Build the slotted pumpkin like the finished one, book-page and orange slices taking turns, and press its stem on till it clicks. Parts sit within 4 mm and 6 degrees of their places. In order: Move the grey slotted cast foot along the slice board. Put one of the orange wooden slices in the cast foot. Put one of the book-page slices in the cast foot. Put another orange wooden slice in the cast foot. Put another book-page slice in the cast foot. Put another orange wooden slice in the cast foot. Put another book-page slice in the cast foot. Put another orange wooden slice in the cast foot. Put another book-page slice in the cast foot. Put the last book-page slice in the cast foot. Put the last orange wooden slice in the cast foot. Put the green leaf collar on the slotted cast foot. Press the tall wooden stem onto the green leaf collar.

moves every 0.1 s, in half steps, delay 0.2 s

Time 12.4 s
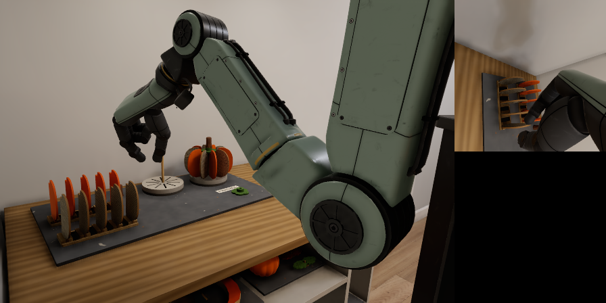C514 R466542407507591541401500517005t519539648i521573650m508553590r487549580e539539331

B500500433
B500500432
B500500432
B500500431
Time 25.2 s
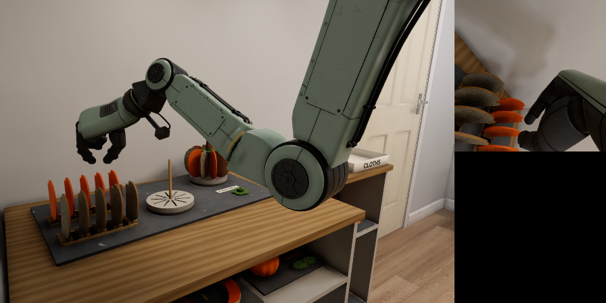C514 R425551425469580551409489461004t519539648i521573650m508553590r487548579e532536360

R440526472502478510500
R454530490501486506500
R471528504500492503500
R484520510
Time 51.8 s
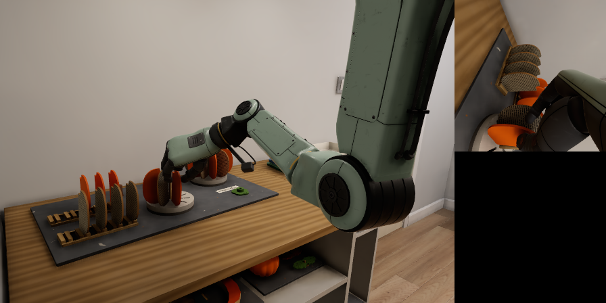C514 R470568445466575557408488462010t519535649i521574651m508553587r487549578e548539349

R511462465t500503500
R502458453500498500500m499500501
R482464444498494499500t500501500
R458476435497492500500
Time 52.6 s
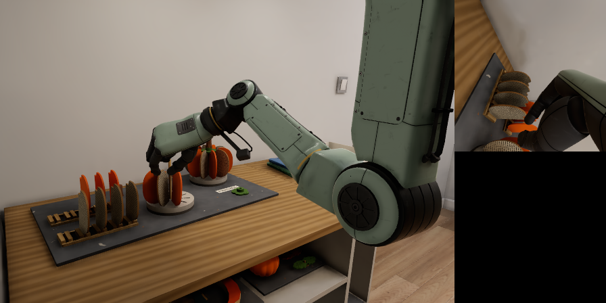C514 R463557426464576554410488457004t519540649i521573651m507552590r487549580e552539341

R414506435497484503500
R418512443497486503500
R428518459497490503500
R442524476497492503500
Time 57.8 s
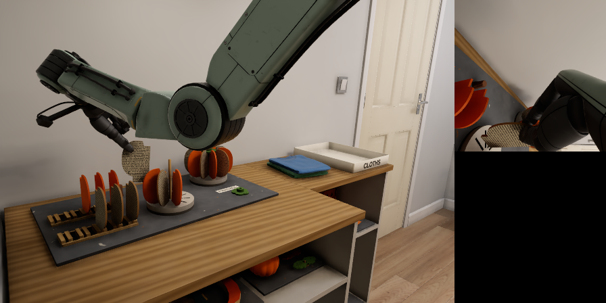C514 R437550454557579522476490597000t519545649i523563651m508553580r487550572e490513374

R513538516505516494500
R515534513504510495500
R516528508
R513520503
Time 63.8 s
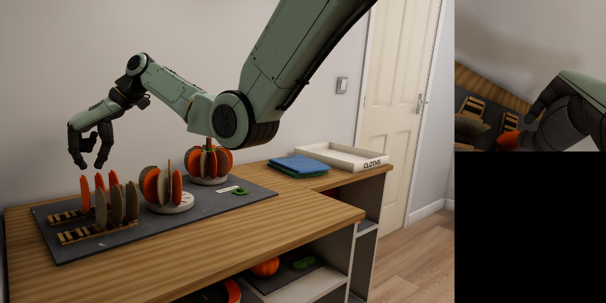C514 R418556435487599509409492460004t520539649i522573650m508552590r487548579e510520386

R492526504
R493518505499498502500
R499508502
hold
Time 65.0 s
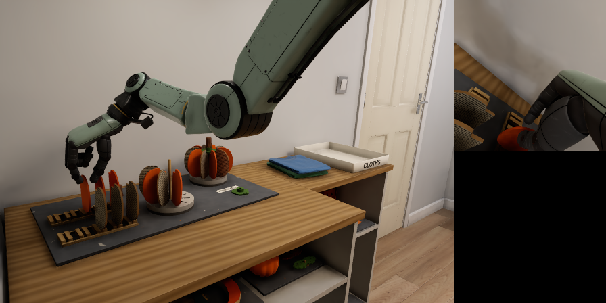C514 R414567437482598509415489448003t520540649i522573650m508552590r487548579e507517390

R497508503t499505500i500496500
R499504502t499505500
Rt500505500i501496501
Rt500502499i500499499
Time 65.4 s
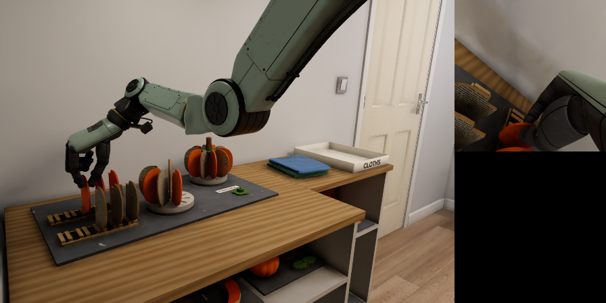C514 R414569438482598509415489448000t519546649i522568650m508552590r487548579e506516391

Rt501504498i501495498m500500497r500500498
R500498500i501495497m500499496r500500496
R500476500t501506498i501493498
R500450500500502500500t501506499m500500496r500500496
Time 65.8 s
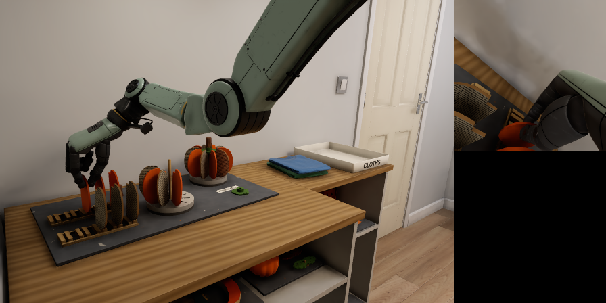C514 R414569438482598509415489448000t519548648i522567650m508553588r487548578e506516391

R498424506499512502500m500500496r500500497
R497410510496524502500m500500496r500501497
R496416515492536504500
R496430517490544502500m500501498r500501498
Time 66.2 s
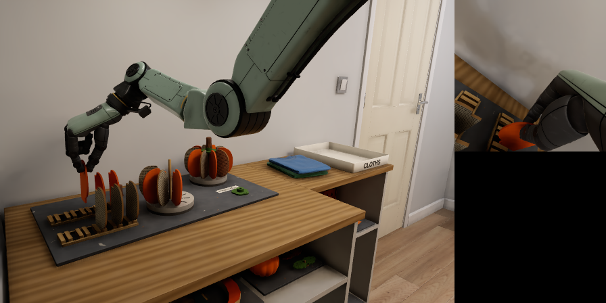C514 R413556439482598509412488454000t519548649i522567650m508552583r487549574e506516391

R498444522490548502500
R501454524490548502500
R505466522490550500500
R508472522491550498500
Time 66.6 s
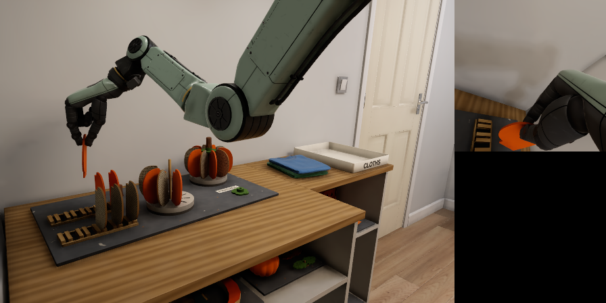C514 R413542443483598508402484487000t519548649i522567650m508553581r487550571e508517389

R511478522493550496500
R514484524493550496500
R517490524494552495500
R518494525495552493500
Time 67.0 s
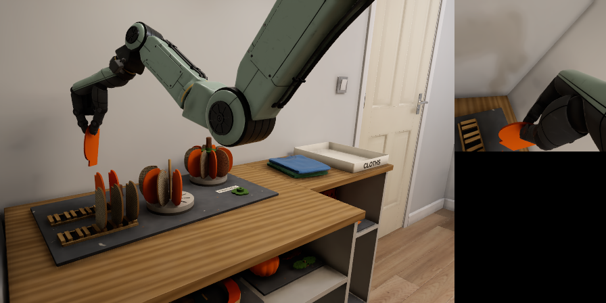C514 R416536449488599507406486531000t519548649i522567650m508553581r487550571e508519386

R519496524495552493500
R519500524495552493500
R519504524496552492500
R519506524498552490500
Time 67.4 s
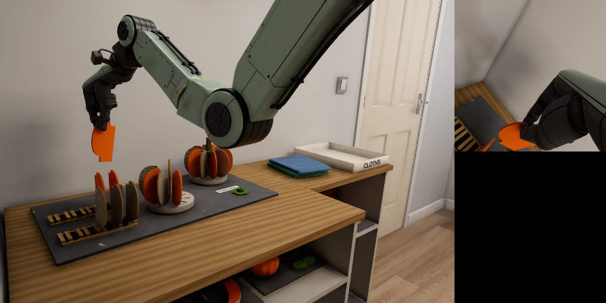C514 R420535455494600505425492566000t519548649i522567650m508553581r487550571e506519384

R522508523498552490500
R521510522499552492500
R522514523500554490500
R521518522502554488500
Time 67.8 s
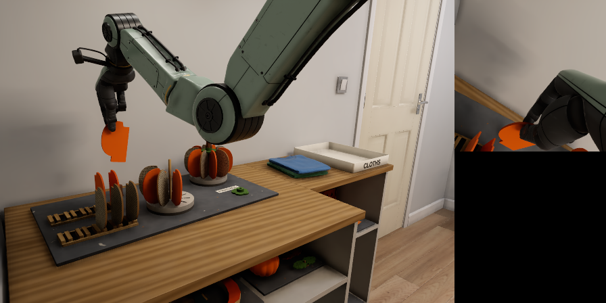C514 R425536459501600504452497588000t519548649i522567650m508553581r487550571e503517384

R521520522502552488500
R522522521503552490500
R522524521503552490500
R522528521503552490500
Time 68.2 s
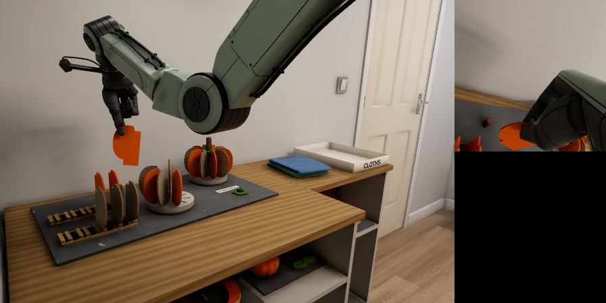C514 R430540465510599502496498600000t519548649i522567650m508553581r487550571e495512385

R522532521505550491500
R523534519506548489500
R524538515505544491500
R525542510506540492500
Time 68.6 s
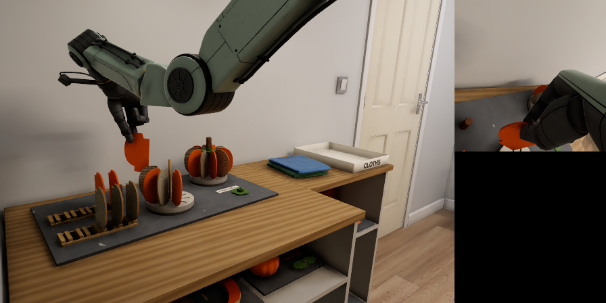C514 R435546469516599500530495595000t519548649i522567650m508553581r487550571e490506388

R530544504505530494500
R528544500504520495500
R524538496503512497500
R516526493
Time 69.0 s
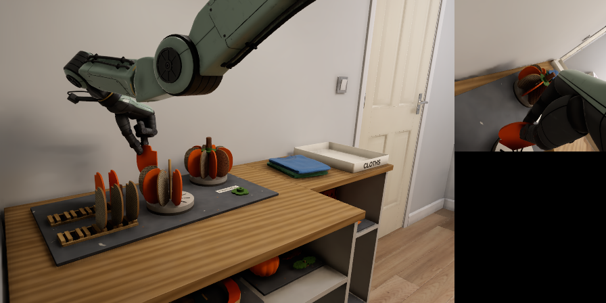C514 R442557471522598498555489583000t519548649i522567650m508553581r487550571e485498392

R509514495
R503504497
hold
hold
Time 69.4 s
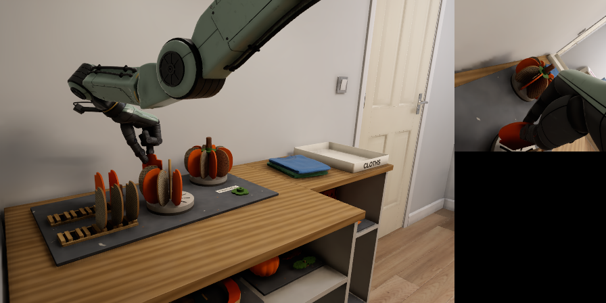C514 R444561470523597498557488581000t519548649i522567650m508553581r487550571e486500392

R507504498496500502500
R513506497495498503500
R514506499496498502500
R511508499496500502500
R507510498497500500500
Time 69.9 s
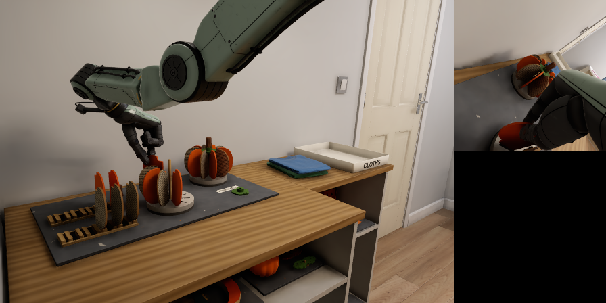C514 R446562469521598496557491582000t519548649i522567650m508553581r487550571e488502391

R503510500
R500512500
R500514500
R500516500
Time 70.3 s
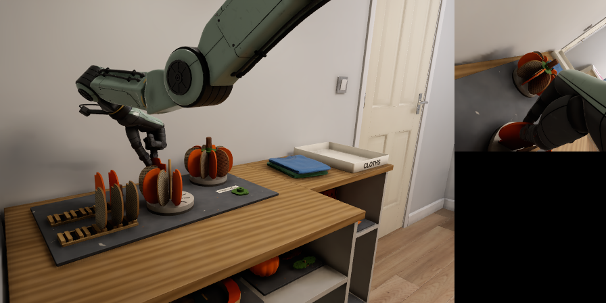C514 R447564469521598495556492582000t519548649i522567650m508553581r487550571e489503391

R500514500
R500510500
hold
hold
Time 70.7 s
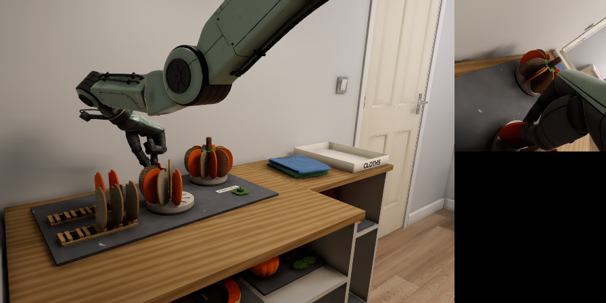C514 R447567469521598495556492582000t519548649i522567650m508553581r487550571e489502392

hold
Rt501503499i501497499
Rt500499500i500499500
Ri500501500
Rt500499500
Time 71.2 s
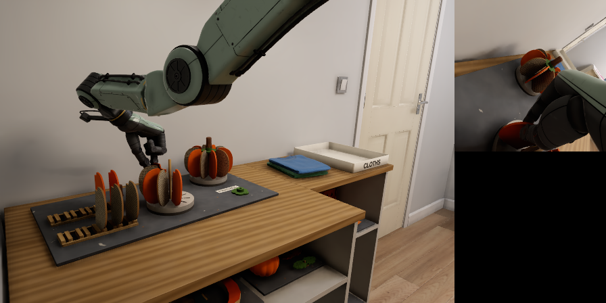C514 R447567469521598495556492582000t519548649i522567650m508553581r487550571e489502392

Rt500499500i500501500
Ri499502500
Rt500495500i499505500
Rt500493500i499506500m500499504r500499504
Ri499504500m500499506r500499506
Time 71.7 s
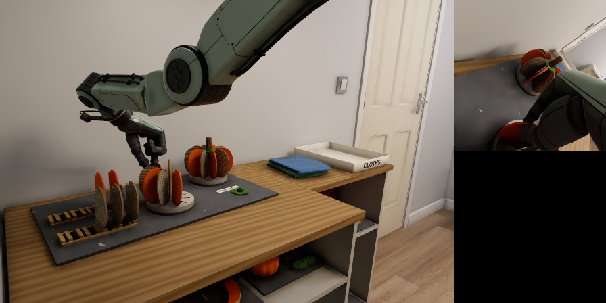C514 R447568469521598495556492582000t519546649i522568650m508553581r487550571e489502392

Ri500501500m500500506r500499506
Rm500499504r500500504
Rm500500503r500500503
R496486502t501500500
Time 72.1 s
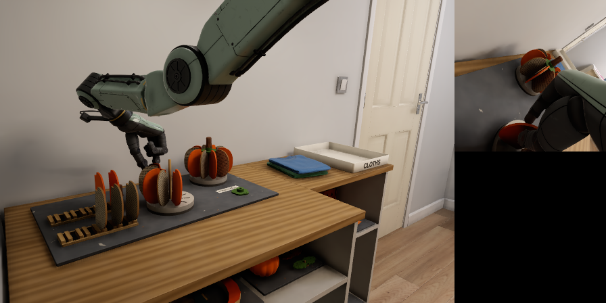C514 R447568469521598495556492582005t519539649i521574650m508552586r487549577e489502392

R488464505
R485452503503502503500
R489456491506504505500
R496468473509506508500
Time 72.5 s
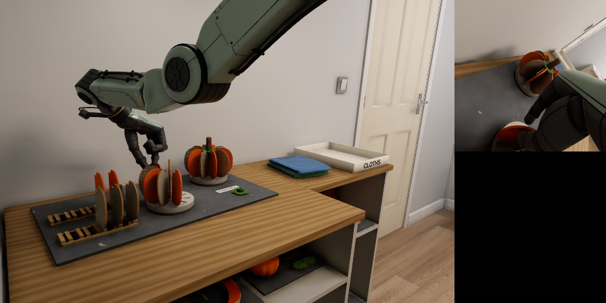C514 R446564469521598495556492582004t520539649i521573650m508552589r487549579e488501392

R501480457515510513500
R509488445520512516500
R515494435523514519500
R517498429525516520500
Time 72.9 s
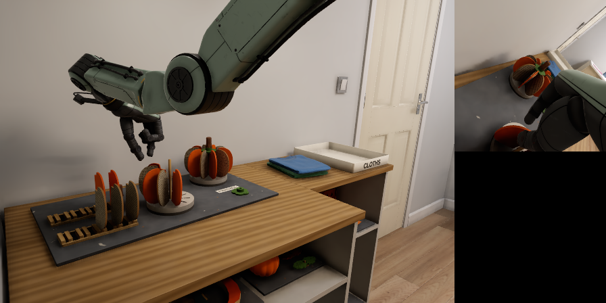C514 R445556463512599504562489578004t520539649i521573650m508552589r487549580e493511383

R519502420527518524500
R522508410527518530500
R525512404529520531500
R525516404529520534500
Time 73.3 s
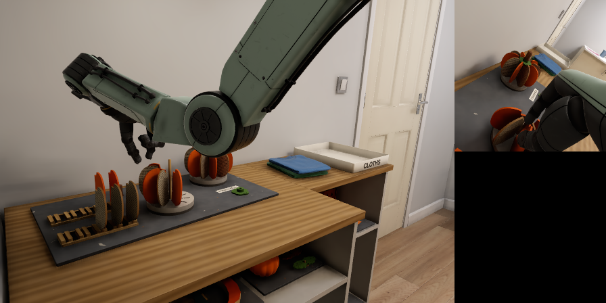C514 R447555450498598520572487569004t520539649i521573650m508552589r487549580e502522372

R521518411528518536500
R519520423525516533500
R514524439518512528500
R504528457513510521500
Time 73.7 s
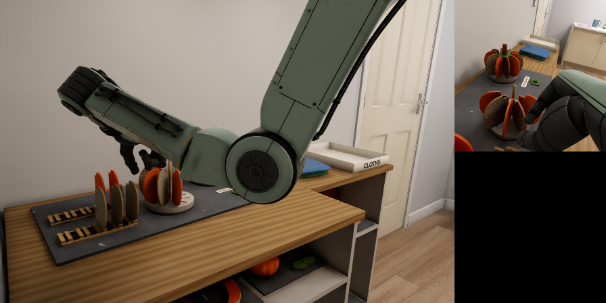C514 R452558428476586545584495554004t520539649i521573650m508552589r487549580e522534353

R497526479509506515500
R491526498505502507500
R492520506
hold
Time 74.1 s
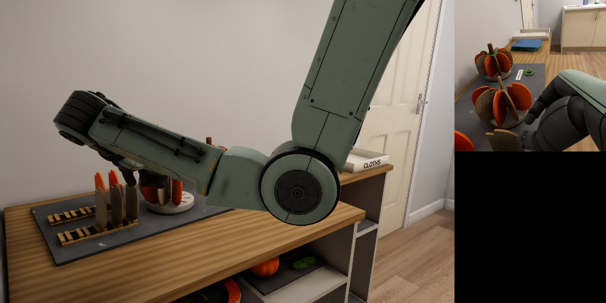C514 R452562421467577554587502549004t520539649i521573650m508552589r487549580e527536350

R499500502499500502500
hold
hold
R496506505
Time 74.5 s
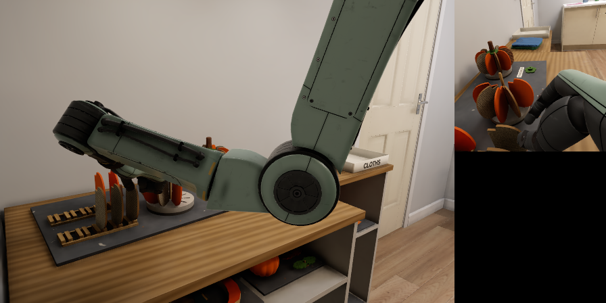C514 R451565422467577555587503548004t520539649i521573650m508552589r487549580e527536350

R494512511
R493514512
R493516512t500503500i500498500
R493516512t500506500i501494500
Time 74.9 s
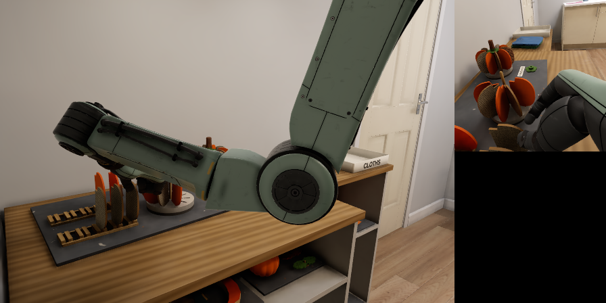C514 R450566423467577555587503548004t520539649i521573650m508552589r487549580e526535351

R491514511t500506500
R492512509t500506500i501494500
R495508506t500506500i501494500
Rt500502499i500497499
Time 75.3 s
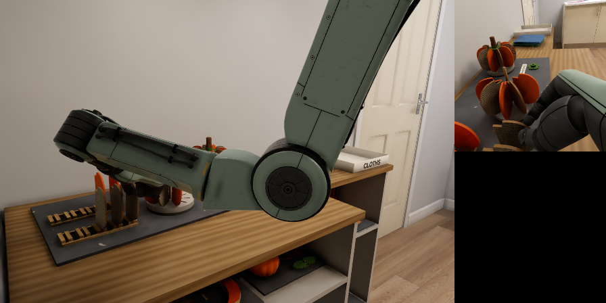C514 R448570426467577555587503548000t520545649i522568651m508552589r487549580e524535352

Rt500505498i501494498m500500499r500500498
Ri501494497m500500496r500500496
Ri500498499
Ri500500499m500500496r500500496
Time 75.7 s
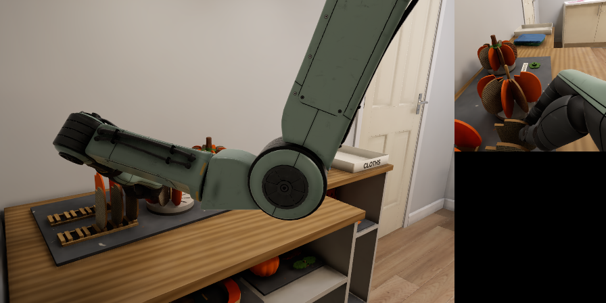C514 R448570426467577555587503549000t519544649i523563650m508552588r487549579e524535352

R500496500t501507498i500500499m500500496r500500497
R500476500i500500499r500501497
R502452501
R507436504500498500500i500500499m500501498r500501498
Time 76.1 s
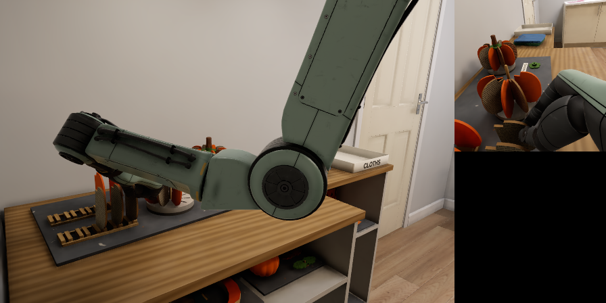C514 R448570426467577555587503549000t519544649i522563650m508552584r487549574e524535352

R516428506500496500500
R531426510502494501500
R543426514506490502500
R555430522506488502500
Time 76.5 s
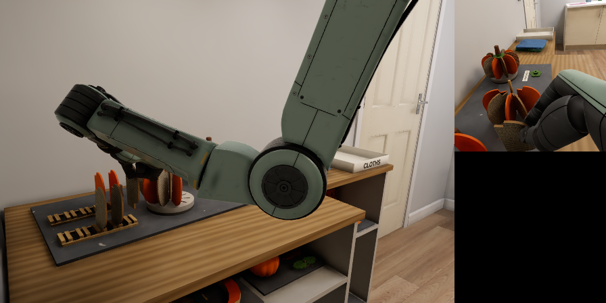C514 R450557427466577554587504550000t520544649i522563650m508553581r487550572e524535352

R565434525507488501500
R571444530508486499500
R571456533507486498500
R570470534508486496500
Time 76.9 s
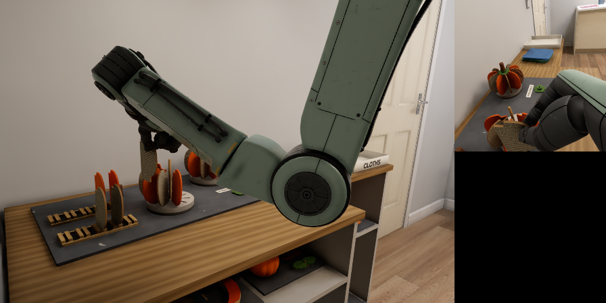C514 R461541431460574553582503558000t520544649i522563650m508553580r487550571e533537351

R569484536507488495500
R560498534505488494500
R551508532505488494500
R542520527504490495500
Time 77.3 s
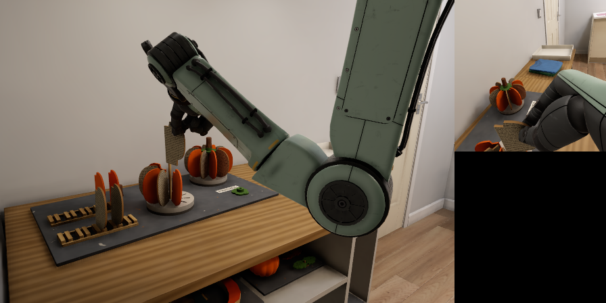C514 R478534440455573551574498567000t520544649i522563650m508553580r487550571e547539346

R534528525501492498500
R523538522498490499500
R513548519497490500500
R502562517495490503500
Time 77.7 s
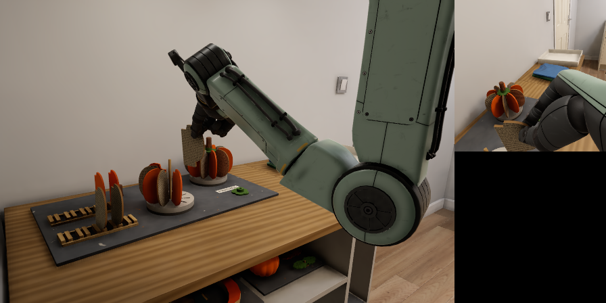C514 R486538445454574549568495573000t520544649i522563650m508553580r487550571e552539342

R492570519492490504500
R483570517495492503500
R477564515496496502500
R478548511
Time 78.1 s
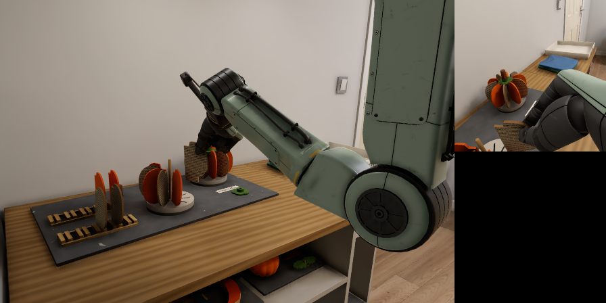C514 R487551449449575541562499578000t520544649i522563650m508553580r487550571e555539339

R482530509
R489514504
hold
R500500500
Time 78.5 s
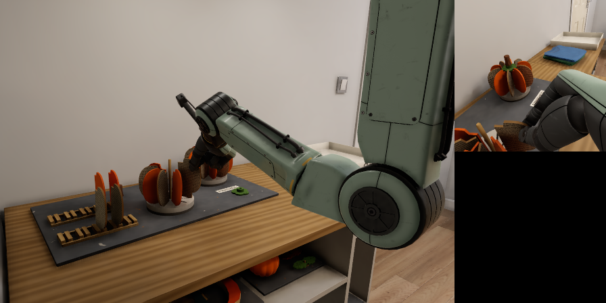C514 R482561452447575539561501579000t520544649i522563650m508553580r487550571e553539340

Rt502508498i500500499
hold
R495502503499498502500
R492506506497498503500
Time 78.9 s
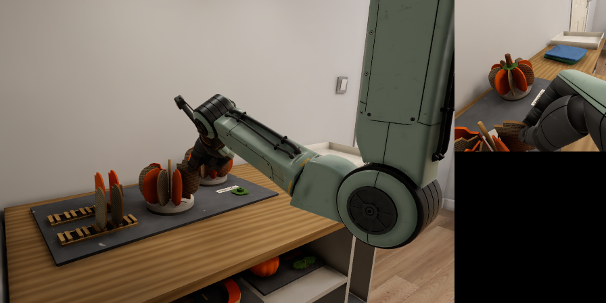C514 R482562452447575539561501579000t520544649i522563650m508553580r487550571e553539341

R492508506497498503500
R493508505497498503500
R495508503
R496508502
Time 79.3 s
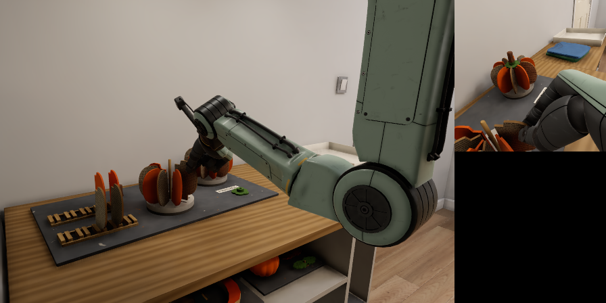C514 R480563453445575537559504580000t520544649i522563650m508553580r487550571e552539342

R500512500
R500516500
R500518500
R500516500
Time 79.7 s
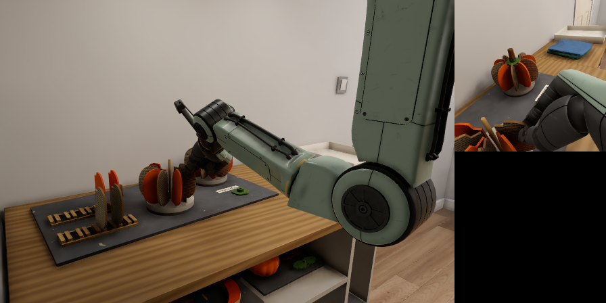C514 R480566453445575537559504580000t520544649i522563650m508553580r487550571e552539342

hold
hold
hold
Rt501504499
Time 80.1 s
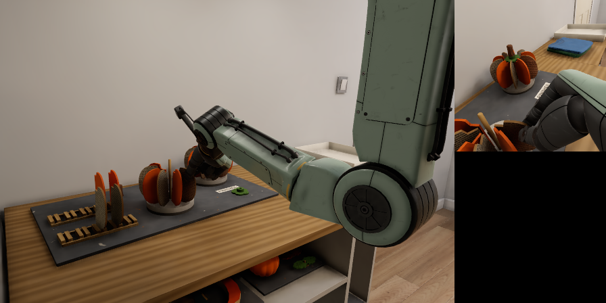C514 R480568453445575537559504580000t520544649i522563650m508553580r487550571e552539342

Rt500501500
Rt500499500i500501500
Ri500502501
Rt500500499
Rt500500499i499504501
Rt501496500i499507501
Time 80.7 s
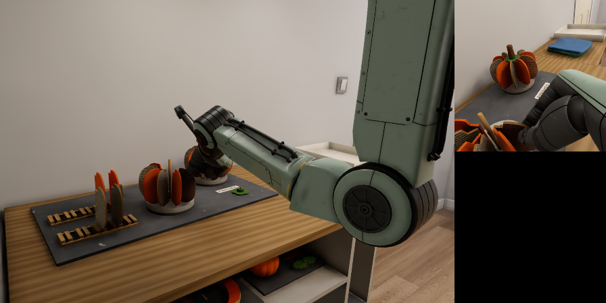C514 R480568453445575537559504580000t519542650i523562650m508553580r487550571e552539342

Rt500493500i498515500m500499504r500499504
Rm500499506r500499506
Rt499498500i499506499m500500507r500499506
Rt500502499i500500499m500499504r500500504
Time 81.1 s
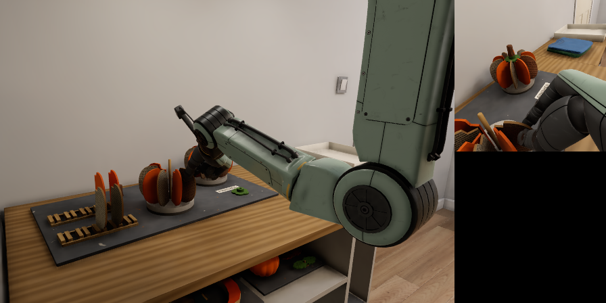C514 R480568453445575537559504580005t520537649i521571652m508552582r487549573e552539342

Rt500503499m500500503r500500503
R507492495t500503500
R520474488t500502500i500499500
R522462482500502500500
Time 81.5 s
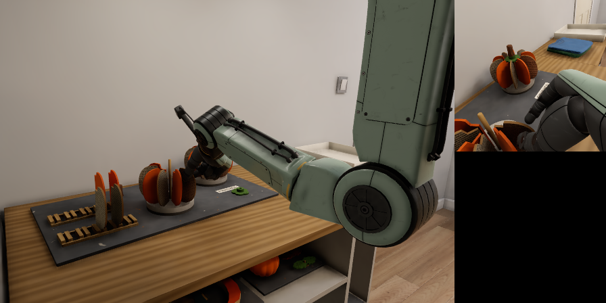C514 R480568453445575537559504580006t519538648i521574650m508552588r487549579e553539341

R511460480500506500500
R479466478498512499500
R442476476498516496500
R411486476498522496500
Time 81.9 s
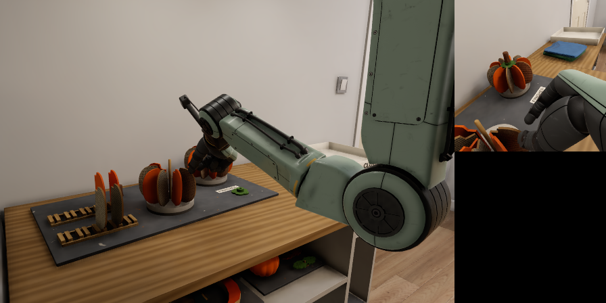C514 R483560449446575538562504578004t520540649i521573650m508552589r487549580e554539340

R391492475497526497500
R381496475497526497500
R380500476498526499500
R387504480498524499500
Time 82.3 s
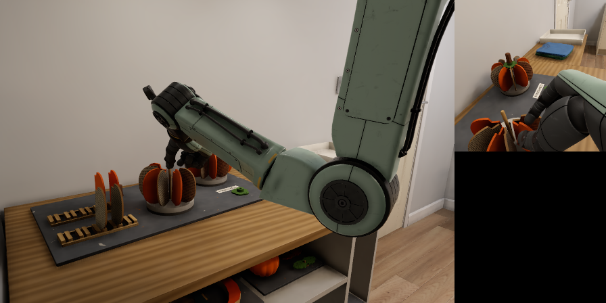C514 R467558445454576545573504568004t520540649i521573650m508552589r487549580e542538349

R399508487498522499500
R417514497500516500500
R438522506500510500500
R461524512
